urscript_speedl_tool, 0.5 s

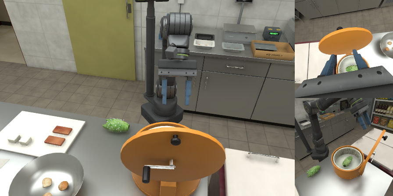R 85 415 537, -3 83 -56, -100 0 6, 56. Camera 951, 0 60 80, 100 0 0

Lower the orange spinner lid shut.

speedl(in_tool([0.154, 0.003, 0.132, 0.00, -0.07, 0.00]), a=5)
rq_move(125)
